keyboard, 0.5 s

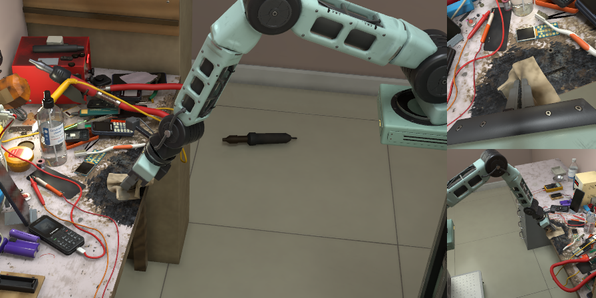R -177 1084 1323, -56 81 16, 28 0 96, 4. Camera 1860, 2 59 80, 100 -4 0

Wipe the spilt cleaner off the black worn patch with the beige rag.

> a24 f1 s49 q2 z2
